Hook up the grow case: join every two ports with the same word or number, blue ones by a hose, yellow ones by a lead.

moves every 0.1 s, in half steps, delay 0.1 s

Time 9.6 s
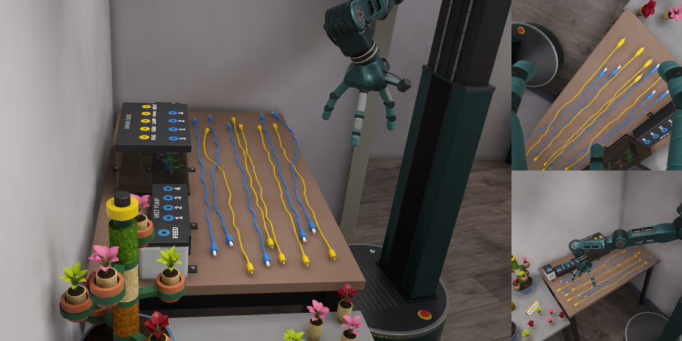C527 R568618533500600500404500471148t500416653i573542653m427542653e584548584

hold
R496508499495504497500t500506500i495497500m505497500
R487522499488508494500t500512500i490494500m510494500
R479538499480512492500t500511500i490494500m510494500
R475550497473514490500t500509500i491495500m509495500
R471564500467514491500t500506500i491495500m509495500
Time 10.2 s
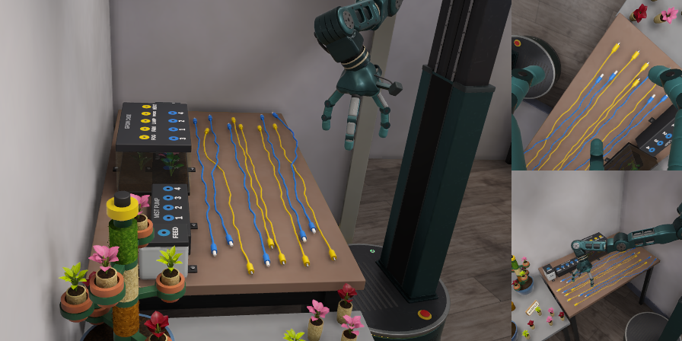C527 R566622532503600492403501476130t500427653i563537653m437537653e582555588

R469574509464510494500t500505500i491495500m509495500
R469580527460506497500t500505500i491495500m509495500
R471578545460502503500t500507500i491495500m509495500
R476574565461498509500t500508500i490494500m510494500
R481566578462496513500t500508500i490494500m510494500
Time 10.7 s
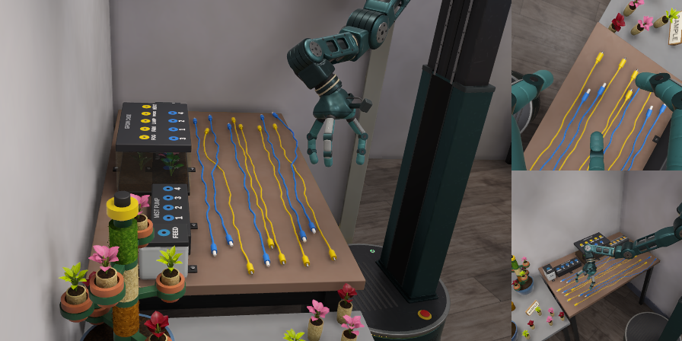C527 R558642538506590458401498483100t500438653i549528653m451528653e580580605

R485558587465494516500t500508500i490494500m510494500
R487550589467494518500t500508500i490494500m510494500
R489544587468494522500t500508500i489494500m511494500
R492538582468496523500t500509500i489494500m511494500
R495530571472496523500t500512500i489494500m511493500
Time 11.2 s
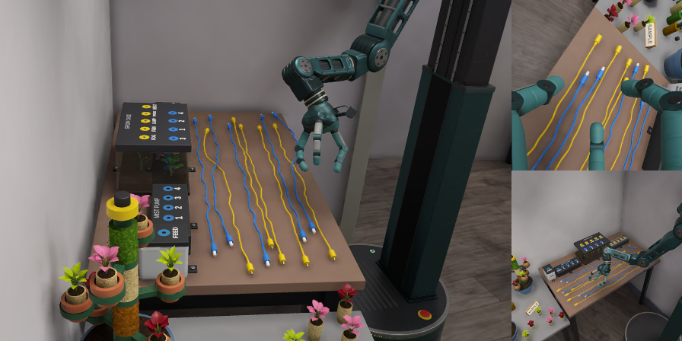C527 R553655559496573432404478482068t500450653i534519653m466519653e591602631

R497524558476496522500t500512500i489493500m511493500
R496518544482498518500t500513499i495497499m505497499
R496516530487500513500t500513499i494497499m506497499
R497510515494500508500t500513500
R499504506t500504499i494496498m506496498
